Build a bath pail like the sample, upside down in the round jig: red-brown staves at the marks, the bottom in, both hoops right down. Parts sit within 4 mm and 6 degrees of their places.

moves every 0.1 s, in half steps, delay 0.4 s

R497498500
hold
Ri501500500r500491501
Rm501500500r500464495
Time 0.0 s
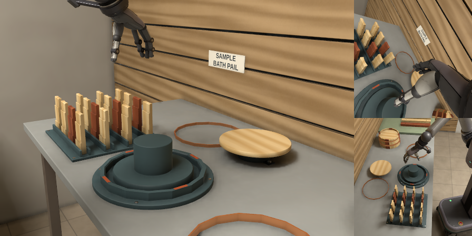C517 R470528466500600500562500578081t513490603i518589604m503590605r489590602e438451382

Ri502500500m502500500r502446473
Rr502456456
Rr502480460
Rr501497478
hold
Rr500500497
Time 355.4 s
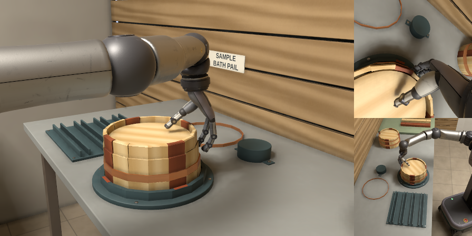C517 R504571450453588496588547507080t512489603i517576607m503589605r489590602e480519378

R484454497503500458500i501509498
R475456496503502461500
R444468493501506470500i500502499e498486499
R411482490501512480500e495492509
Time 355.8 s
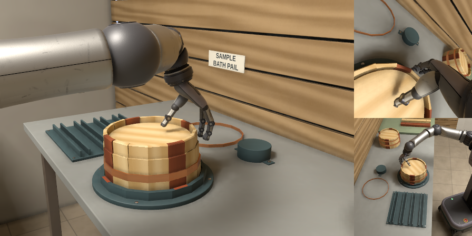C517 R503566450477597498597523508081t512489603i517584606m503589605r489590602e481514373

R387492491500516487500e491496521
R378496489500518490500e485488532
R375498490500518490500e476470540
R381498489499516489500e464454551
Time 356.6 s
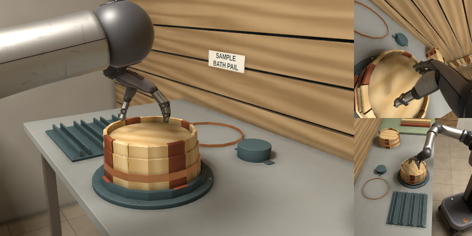C517 R474560448503600500600497494081t512489603i518589604m503589605r489590602e477507379

hold
hold
hold
hold
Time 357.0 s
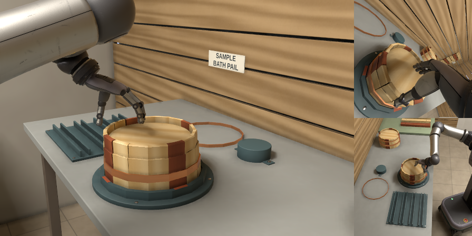C517 R466562447514599499599485491081t512489603i518589604m503589605r489590602e471501386

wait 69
R503514500e497498503
R507528498e493494505
R511526499e495494503
R512514497
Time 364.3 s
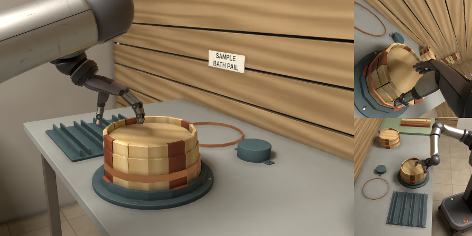C517 R466562447515599499599485491081t512489603i518589604m503589605r489590602e471501386

R512502497
R512500497
R511498499
R511498499
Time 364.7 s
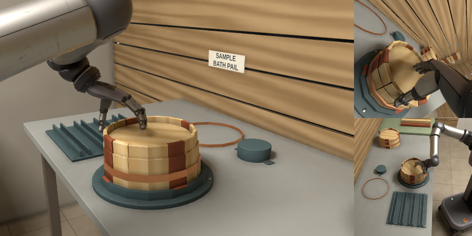C517 R468566447515599499598485491081t512489603i518589604m503589605r489590602e470500386

Rt501502501
hold
hold
Rt501505502
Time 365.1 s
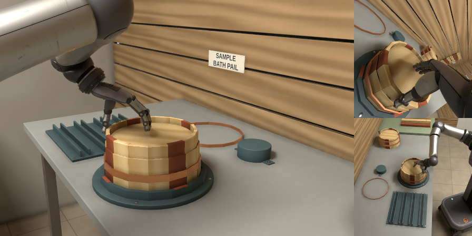C517 R470566446514599499599486491081t512487602i518589604m503589605r489590602e471500385

Rt501506502
hold
R500500500t501507502
hold
R494498501
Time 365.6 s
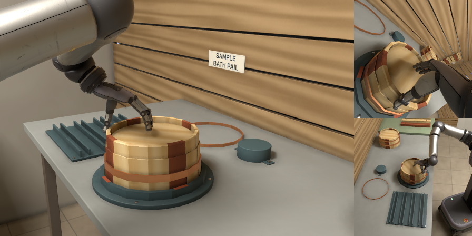C517 R470566446514599499599485491081t513487602i518589604m503589605r489590602e471500385

R489494501t500506502
R483484502
R483474502499500502500t500505501
R493462499500500513500e497470485
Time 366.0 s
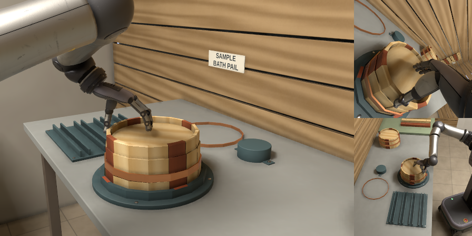C517 R470566446514599499599485491081t513489603i518589604m503589605r489590602e471500385

R506458499502500522500t500499500e507472469
R508468499504500521500t500496499
R504482498503500512500t500495499
R500494500t500497499
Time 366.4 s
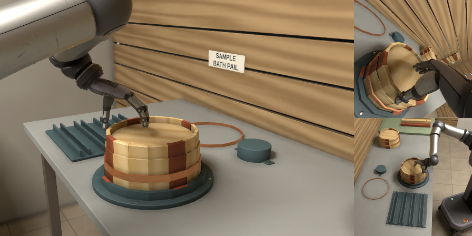C517 R468562447512599498599487491081t513494604i518589604m503589605r489590602e470498385

hold
hold
hold
hold
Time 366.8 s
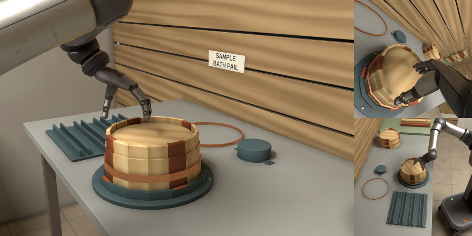C517 R469558446503600500600497491081t513490603i518589604m503589605r489590602e472495381

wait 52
R497486500
R497474500
R497474500
hold
R498494499
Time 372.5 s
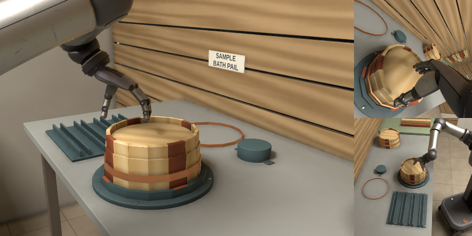C517 R469558447503600500600497491081t513489603i518589604m503589605r489590602e472495381

hold
hold
hold
hold
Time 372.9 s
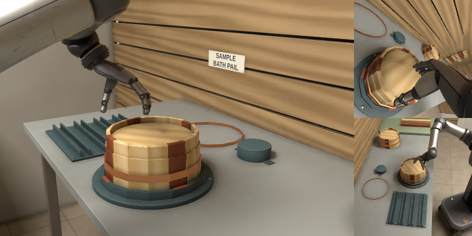C517 R469555447503600500600497491081t513489603i518589604m503589605r489590602e471494380

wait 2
Ri499500500m500490500r500496501
Ri497500500m500468492r500479500
Ri496500500m501452473r501452483
Ri496500500m502460461r502451461
Rm502479466r503468458
Rm501495482
Rm500499493
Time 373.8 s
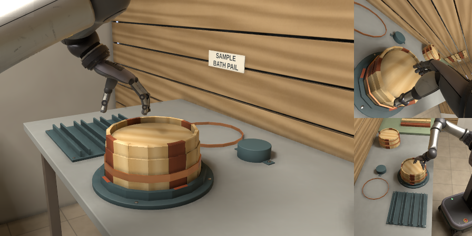C517 R469555447503600500600497491076t513489603i516589604m503567602r489576602e471494380

Rm500500498r500500495
B502500500
B509502502
Rr500500499 B520506505
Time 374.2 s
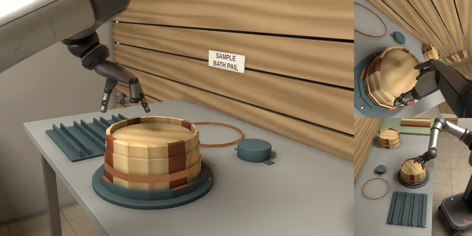C517 R469555447503600500600497491061t513489603i513589604m505537564r492534560e471494380

B531509507
B541512509
B550514511
B556516513
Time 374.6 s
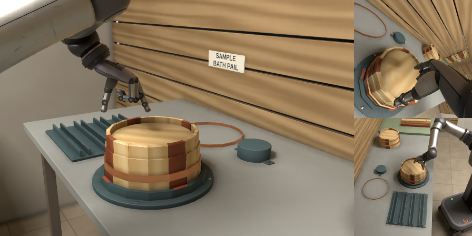C517 R469554448503600500600497491061t513489603i513589604m505537563r492534556e472494385

B560517513
B562517514
B561517514
B558517513
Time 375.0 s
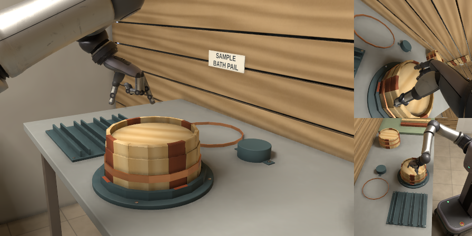C517 R472555471503600500600497494061t513489603i513589604m505537563r492534556e477494409

B553515512
B546513511
R497496495500500500500 B538510509
R497496495 B528508506
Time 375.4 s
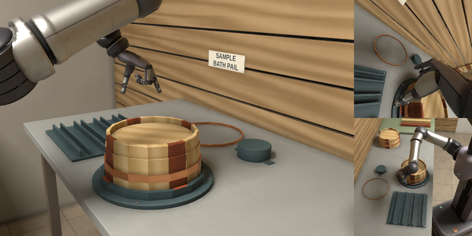C517 R474555503503600500600497498061t513489603i513589604m505537563r492534556e482494440

B516505503
hold
R497496495
hold
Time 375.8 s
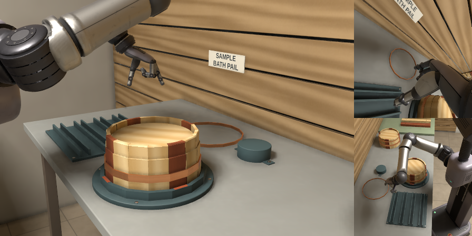C517 R475555525503600500600497501061t513489603i513589604m505537563r492534556e484494460

hold
hold
hold
hold
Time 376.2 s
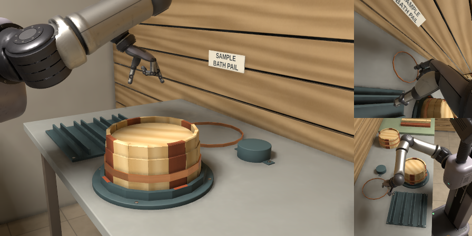C517 R474555527503600500600497502061t513489603i513589604m505537563r492534556e484494462

R523498493500502500500t500504501i500498501
R553500488t500510500i500491501
R589500482500506500500t500514495i500489497
R611500476500510500500t500514488i500488491e537516450
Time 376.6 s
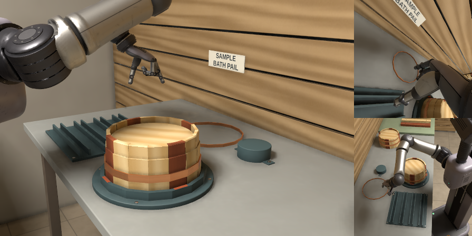C517 R475555528503600500600497502061t513489603i513589604m505537563r492534556e484494462

R625498472500512500500t500511488i500489487e538522449
R631500471501512498500t500510491i500490490
R632500473501512498500t501511496i501490495
R632500473501512498500t501509498i501490498
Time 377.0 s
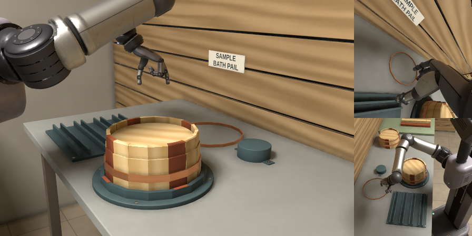C517 R485555526503600500600497499043t513502602i513578603m505537563r492534556e488495456

R631504474500512500500t501512500i501488500
R629512473498512499500i501490500e516526480
R627528473498512499500t500506500i500495500e514534488
R618546474500512497500t500503500i500497500
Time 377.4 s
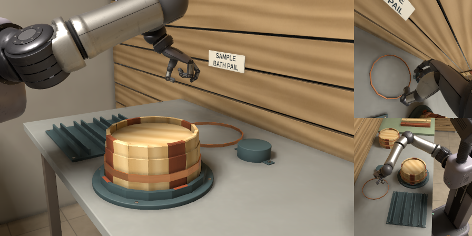C517 R508556521502600500600498492023t514515591i513565592m505537563r492534556e494498448

R606570477501512498500t500498498i501493497m500500499r500500499
R587590480501512498500t500496500i500498500m500499500
R565610486501512498500t500500499i500497499m500499500
R543620491501512498500t501511496i502491496m500500498r500500498
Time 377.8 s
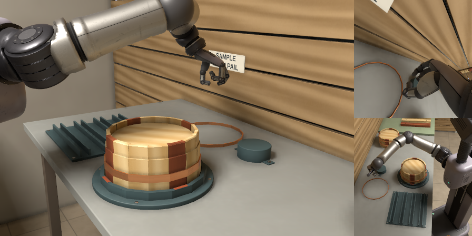C517 R531559517502600499599498485008t514525591i514555592m505537562r492534556e496503446

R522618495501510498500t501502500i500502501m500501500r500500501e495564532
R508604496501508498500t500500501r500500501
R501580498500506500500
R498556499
